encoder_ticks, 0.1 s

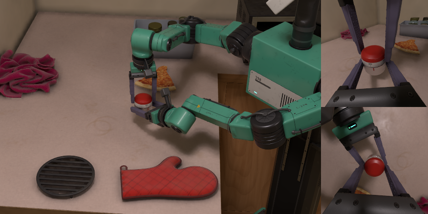R joints -20 73 32 129 84 -109 153, 350 -380 115, 0 0 -100, 84 -54 0, 60. L joints 75 -16 -104 71 112 -6 146, 349 -387 78, -7 -95 -31, -100 7 1, 61. Torso joints 798. Camera 1288 767 1181, -53 -60 -60, -76 65 2
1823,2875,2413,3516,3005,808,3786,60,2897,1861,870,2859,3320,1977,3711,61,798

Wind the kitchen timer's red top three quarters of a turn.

1814,2877,2423,3516,3009,810,3966,48,2901,1864,866,2865,3321,1986,3712,48,797
